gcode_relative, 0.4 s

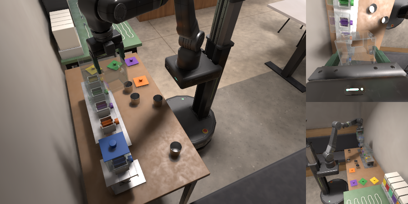R 582 254 453, -2 0 -100, -98 -18 2, 88. Base. Camera 652 853 912, -24 -61 -76, -92 39 -1

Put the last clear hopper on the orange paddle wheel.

G91 G1 X60.0 Y32.2 Z-43.5 A-0.3 B-0.1 C-6.2 S76.8
